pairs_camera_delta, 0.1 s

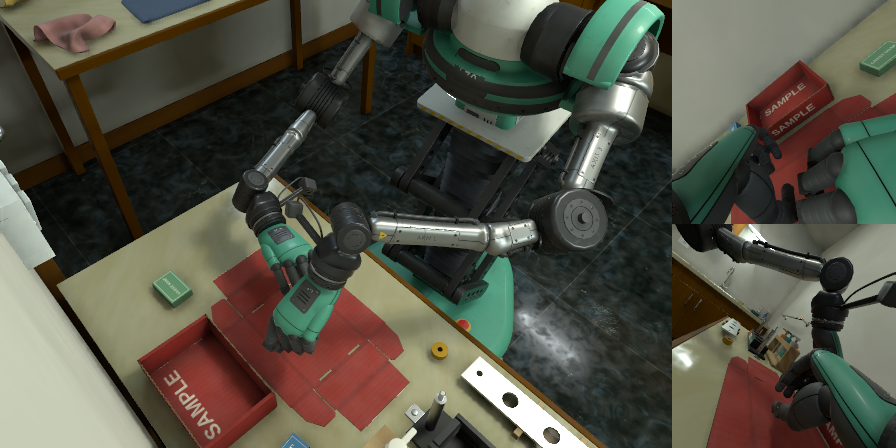R -36 123 892, 32 92 21, 40 7 -91, 11, tips 15 34 125, 21 60 126, 4 60 125, -12 61 122, -28 63 109. L -59 177 840, 4 63 78, 72 -56 42, 22, tips 16 -21 106, 17 -73 108, 6 -43 74, -10 -40 66, -21 -39 60. Base. Camera 794, 1 -66 -75

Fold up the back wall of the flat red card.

R: position x=+0 y=+14 z=+16 rotation rx=+0.4 ry=-0.1 rz=+0.2 grip=+1 thumb thumb_x=+0 thumb_y=-1 thumb_z=+0 index index_x=+0 index_y=+0 index_z=+0 middle middle_x=+0 middle_y=+0 middle_z=+0 ring ring_x=+0 ring_y=+0 ring_z=+0 little little_x=+0 little_y=+0 little_z=+0 | L: position x=+0 y=+1 z=+0 grip=+1 thumb thumb_x=+0 thumb_y=+1 thumb_z=+1 index index_x=-1 index_y=+0 index_z=+0 middle middle_x=+0 middle_y=+0 middle_z=+0 ring ring_x=+0 ring_y=+0 ring_z=-1 little little_x=+0 little_y=+0 little_z=+0 | base forward=+0 left=+0 turn_left=+0.0
